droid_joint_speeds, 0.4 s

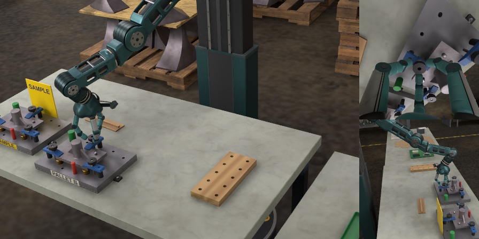R joints 19 50 29 -14 -114 -22, 520 -172 90, 3 0 -100, 100 3 3, 35, tips 0 -26 152, 23 13 152, -22 13 152. Torso joints 820. Base. Camera 1590 1019 1080, -68 -51 -52, -56 82 -8

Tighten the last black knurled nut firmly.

[-0.18, -0.54, 1.06, -0.90, 0.42, -2.05, 0.76, 0.000, 0.000, 0.000, 0.000, 0.000, 0.000, -0.003, -0.001, 0.003, 0.000, 0.000, 0.000, 0.000]
